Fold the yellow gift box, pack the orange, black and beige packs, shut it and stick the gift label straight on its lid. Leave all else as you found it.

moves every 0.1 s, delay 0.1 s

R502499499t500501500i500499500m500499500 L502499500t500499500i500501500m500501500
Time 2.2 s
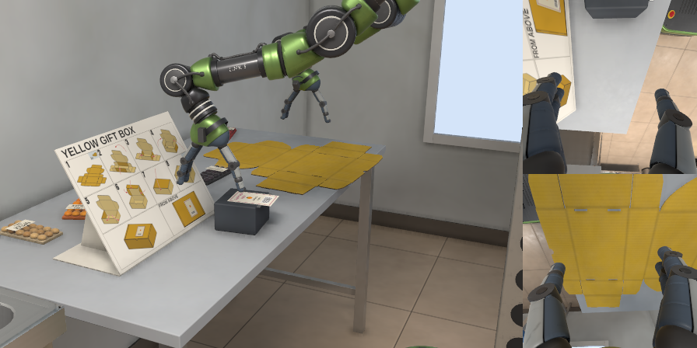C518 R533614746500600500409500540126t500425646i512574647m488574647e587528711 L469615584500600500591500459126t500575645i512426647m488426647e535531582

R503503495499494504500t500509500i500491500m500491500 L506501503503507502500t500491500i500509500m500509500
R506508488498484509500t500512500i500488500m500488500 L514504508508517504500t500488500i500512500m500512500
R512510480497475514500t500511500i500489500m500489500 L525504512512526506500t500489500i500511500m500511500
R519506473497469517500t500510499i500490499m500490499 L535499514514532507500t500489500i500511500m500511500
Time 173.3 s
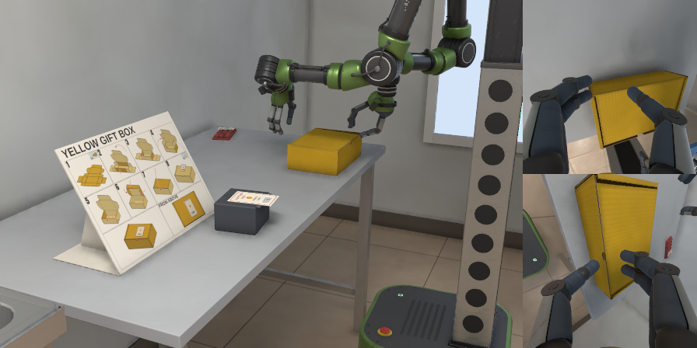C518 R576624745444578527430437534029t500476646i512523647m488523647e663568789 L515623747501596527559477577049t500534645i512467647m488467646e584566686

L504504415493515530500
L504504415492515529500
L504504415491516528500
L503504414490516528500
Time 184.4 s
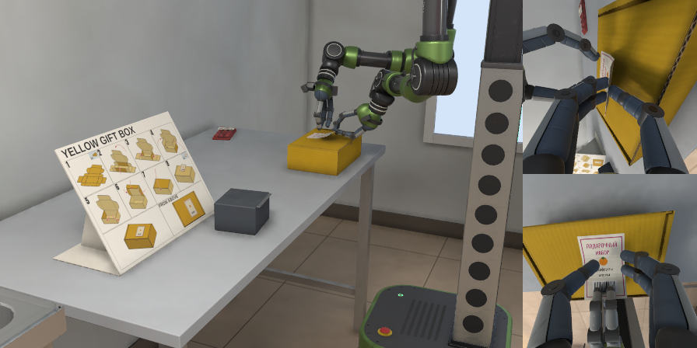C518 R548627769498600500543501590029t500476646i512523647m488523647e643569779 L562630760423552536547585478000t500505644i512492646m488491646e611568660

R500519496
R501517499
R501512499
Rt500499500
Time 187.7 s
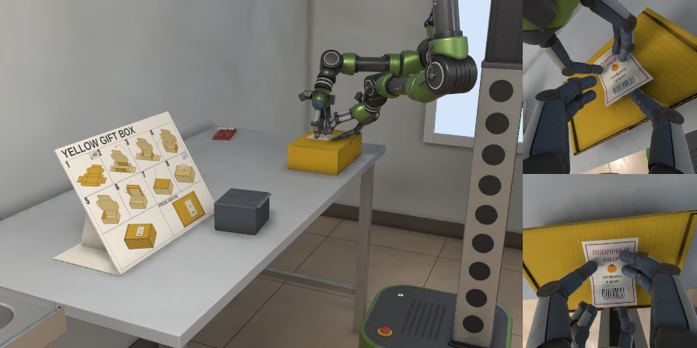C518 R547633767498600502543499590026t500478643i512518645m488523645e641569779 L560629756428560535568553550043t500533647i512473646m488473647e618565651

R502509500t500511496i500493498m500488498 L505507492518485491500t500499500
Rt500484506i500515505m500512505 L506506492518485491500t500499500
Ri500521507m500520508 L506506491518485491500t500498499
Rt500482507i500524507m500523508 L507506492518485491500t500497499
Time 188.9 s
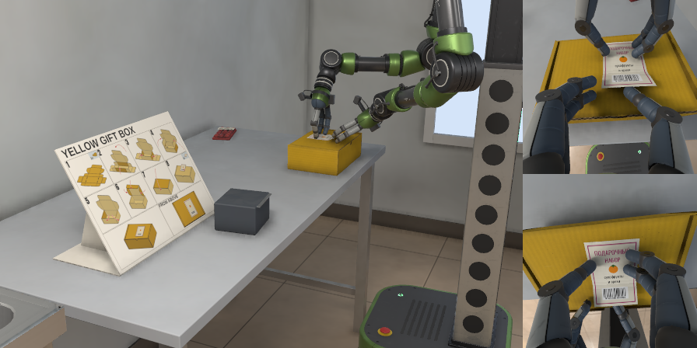C518 R546633767498600502544499590039t500471646i512530647m488527647e641569779 L563632752428560535552513584038t500529646i512473646m488473647e620562643

Rt500495501i500506502
Rt500496501i500505501
Rt500497501i500504501m500512502 L498501502
Rt500498501i500503501m500511502
Rt500499501i500502501m500510502
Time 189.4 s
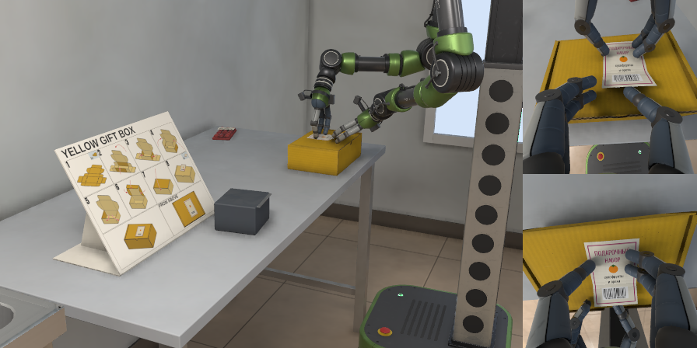C518 R546633766498600502544499590041t500470646i512530648m488528647e641569779 L563633752428560535552513584038t500529646i512473646m488473647e620562643

Ri500501501m500509502 L499501501
Rt500500501i500499501
Rt500501500m500508502 Lm500499500
Ri500497501m500507502
R505512502t500500499i500498500m500508502 L502500500t500501500i500498500m500497500
R506508502 L510498496
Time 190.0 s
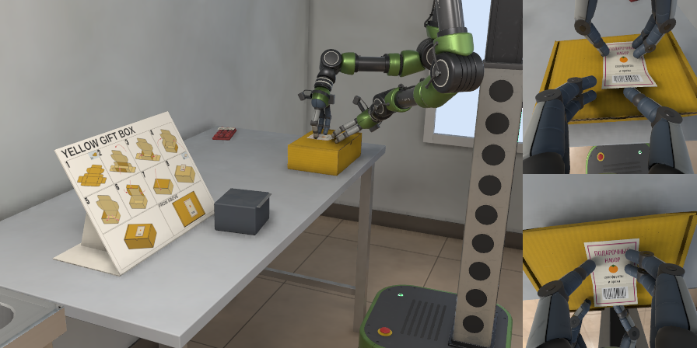C518 R546632767498600502544499590041t500470646i512530648m488528647e641569779 L563633752428560535552513584038t500529646i512473646m488474646e620562643

R508503502499499500500t500501500i500498500m500508502 L518494490498501500500
R511498500t500502500i500498500 L523487482494504501500
R516494497t500505499i500496499m500499500 L524481475490508502500m500500501
R525492491t500508498i500493498m500493498 L522476471487511504500m500501500
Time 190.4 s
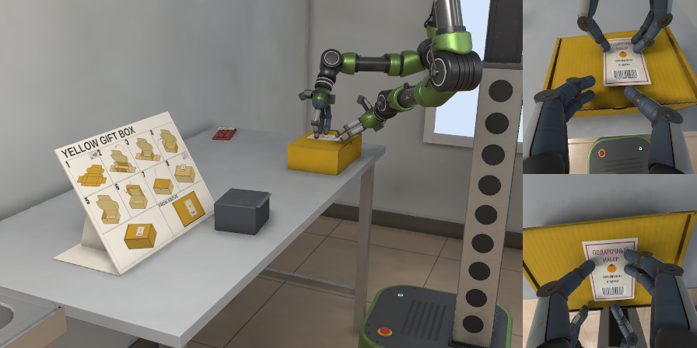C518 R547633767498600502543499590040t500471646i512528647m488529647e642569779 L567631749429561535553515583041t500529646i512472646m488471646e618561639

R531493486499500501500t500501500i500500499m500496499 L520474470485512504500m500501500
R531501485i500502500 L517475472485512504500
R525509488 L514478475486511504500
R516515493t500498500m500501500 L509486484490508503500
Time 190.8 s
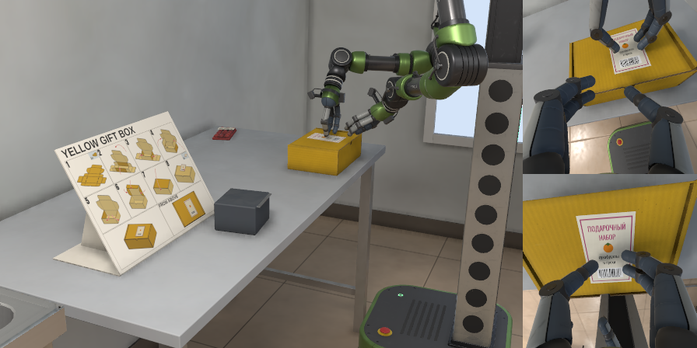C518 R556631763497600501543500590034t500474645i512525646m488526647e651569779 L573624740430563534562529573041t500529646i512471646m488471647e618555629

R508517496 L505493491
R504513499
hold
Rm500499501
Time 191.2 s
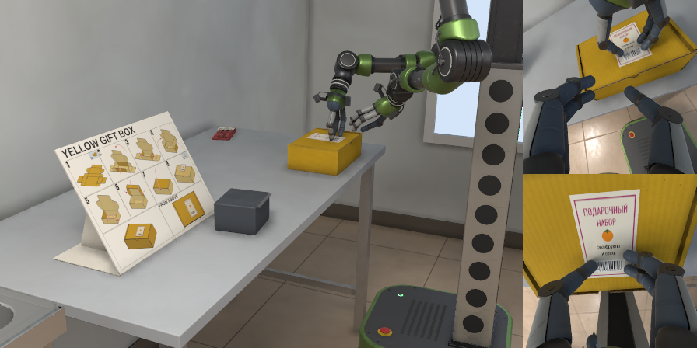C518 R559633762497600501543500590036t500473645i512527646m488527646e654569779 L576620736431564533566537566041t500529646i512471646m488471647e618553625

hold
Ri500500501
hold
Rt500498501
hold
R504509500t500491502i500507502m500505502
R504499500t500487502i500511502m500510502
R505487502t500485501i500513501m500512502
R507477509498500500500t500486500i500513501m500512501
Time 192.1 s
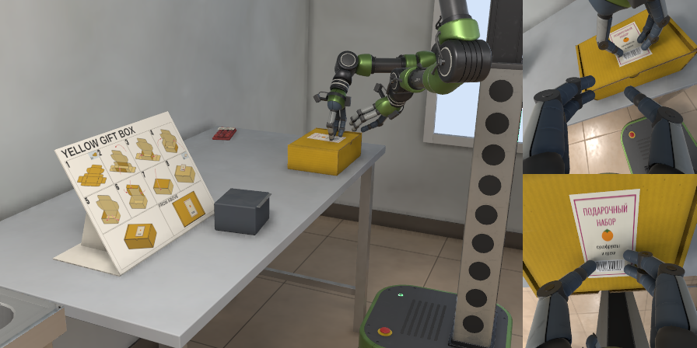C518 R559633762497600501543500590041t500470646i512528646m488528646e654569779 L576620736431564533566537566041t500529646i512471646m488471647e618553625

R510469519496500502500t500496500i500506500m500506500
R516468531494500503500t500503499i500499499m500500499
R522470541492500504500i500497499m500497499
R525471547492500504500t500504499i500497499
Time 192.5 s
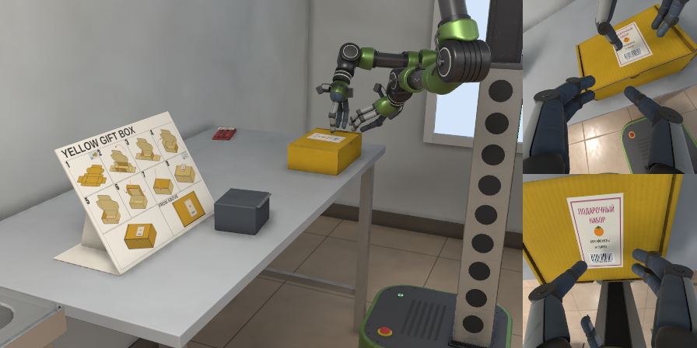C518 R562626766496600498543504590062t500459646i512539647m488539647e658569778 L575620736431564533566536566041t500529646i512471646m488471647e618553625

R526473548492500504500t500502500i500498500
R523476543493500503500
R519481536494500503500
R512488524
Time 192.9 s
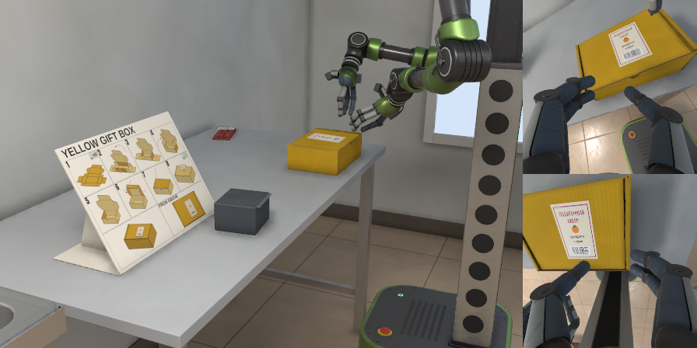C518 R569617780491599489542514589056t500463645i512536646m488536647e663568775 L576620736431564533566537566041t500529646i512471646m488471647e618553625

hold
R503498505
hold
hold
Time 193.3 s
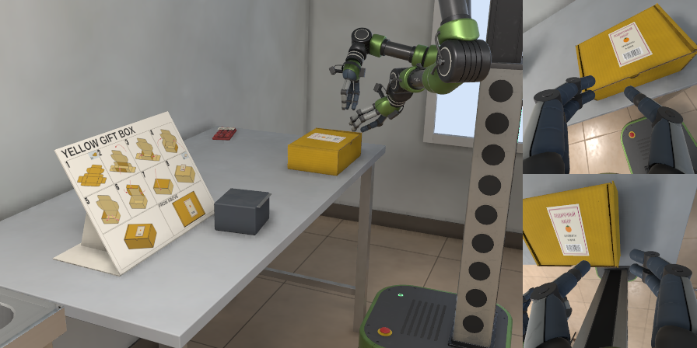C518 R572614786490598485542518589055t500463645i512536647m488536647e663568773 L576620736431564533566537566041t500529646i512471646m488471647e618553625

hold
hold
hold
hold
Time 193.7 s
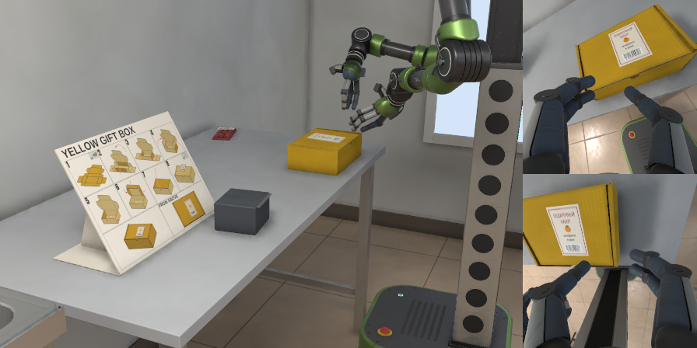C518 R572614786490598485542517589055t500463645i512536647m488536647e663568773 L576620736431564533566537566041t500529646i512471646m488471647e618553625

R500500500
hold
hold
hold
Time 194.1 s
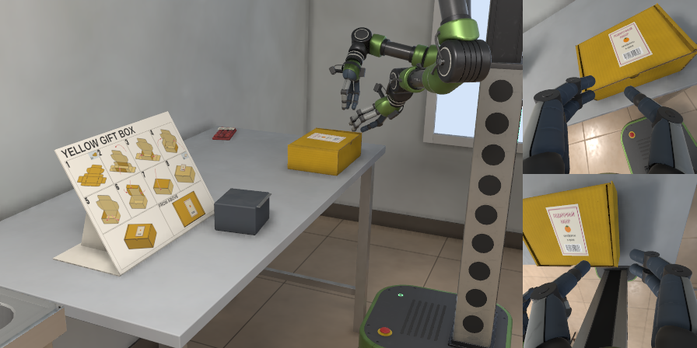C518 R572614786490598486542517589055t500463645i512536647m488536647e663568773 L576620736431564533566537566041t500529646i512471646m488471647e618553625

done
